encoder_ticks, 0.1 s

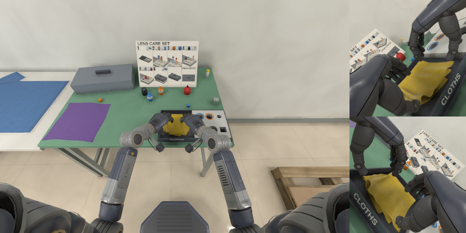R joints -25 -1 14 102 24 -42 -27, 505 -58 907, 39 21 -90, 79 43 44, 54, tips 15 12 124, 21 81 125, 4 82 125, -13 82 121, -28 85 109. L joints -13 2 3 100 -149 46 145, 506 38 910, 36 -25 -90, -74 51 -44, 54, tips 15 -12 124, 21 -82 125, 4 -82 125, -13 -82 122, -28 -84 109. Torso joints 644. Base. Head 0 52. Camera 108 0 1498, 62 0 -78, 0 -100 0
1764,2036,2212,3214,2324,1573,1743,54,15,12,124,21,81,125,4,82,125,-13,82,121,-28,85,109,1899,2069,2083,3189,358,2569,3697,54,15,-12,124,21,-82,125,4,-82,125,-13,-82,122,-28,-84,109,644,0,0,2048,2048,2635

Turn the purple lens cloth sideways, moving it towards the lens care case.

1760,2013,2203,3257,2277,1584,1804,60,15,9,124,21,84,125,4,85,125,-12,85,121,-28,88,109,1894,2046,2079,3234,320,2554,3744,60,15,-8,124,21,-85,125,4,-85,125,-13,-85,122,-28,-87,110,644,0,0,2048,2049,2634
